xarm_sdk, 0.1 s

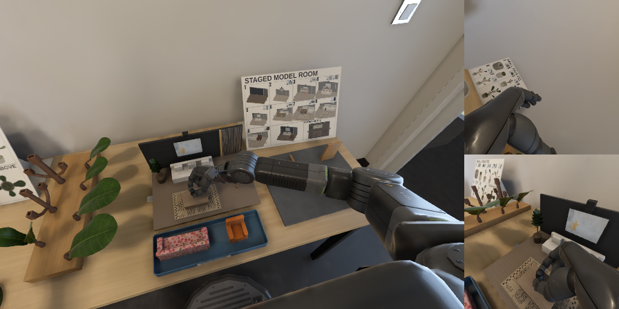R 420 20 58, -23 53 -82, 92 40 0, 3, tips 16 37 124, 15 66 125, 7 44 67, -10 41 60, -21 41 54. L 249 485 377, 81 -57 13, -57 -82 -4, 96, tips 15 12 123, 21 -106 124, 4 -106 125, -13 -107 122, -28 -104 102. Base. Head -14 50. Camera 65 -18 664, 62 -16 -77, -25 -97 0
right.set_servo_cartesian([420.3, 19.8, 57.7, 179.8, -35.2, 113.8])
right.set_gripper_position(23)
right.move_thumb(16.1, 37.2, 123.8)
right.move_index(15.0, 65.6, 124.7)
right.move_middle(6.9, 44.2, 67.0)
right.move_ring(-9.6, 41.2, 60.2)
right.move_little(-21.1, 40.7, 54.2)
left.set_servo_cartesian([248.5, 484.8, 377.3, -15.6, -82.5, 160.9])
left.set_gripper_position(850)
left.move_thumb(15.1, 12.0, 123.1)
left.move_index(21.1, -105.6, 124.2)
left.move_middle(4.0, -106.2, 125.3)
left.move_ring(-12.6, -106.9, 121.5)
left.move_little(-28.1, -104.4, 102.2)
base.move(0.0, 0.0, 0.0)
head.move(-14.3, 50.4)

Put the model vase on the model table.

right.set_servo_cartesian([418.1, 18.7, 57.4, 180.7, -35.1, 112.9])
right.set_gripper_position(0)
right.move_thumb(16.0, 40.5, 122.8)
right.move_index(16.0, 63.6, 124.7)
right.move_middle(5.9, 44.2, 68.0)
right.move_ring(-9.8, 41.6, 59.9)
right.move_little(-20.8, 40.8, 53.6)
left.set_servo_cartesian([248.6, 484.7, 377.3, -15.7, -82.5, 161.0])
base.move(0.0, 0.1, 0.0)
